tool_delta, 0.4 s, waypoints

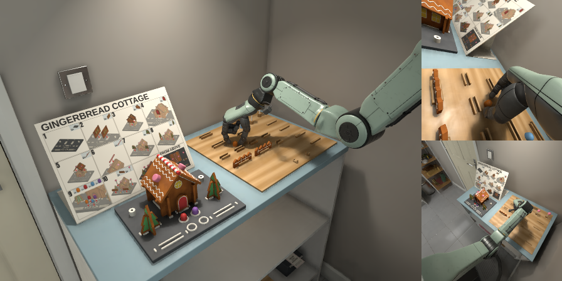R 71 600 1033, -4 100 1, -98 -4 18, 14, tips 19 33 149, 21 79 150, 8 52 89, -13 49 79. Camera 631, -2 50 87, 100 4 0

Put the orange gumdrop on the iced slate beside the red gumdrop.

R500500500500500500490t500509500i500494500m500500499r500500499
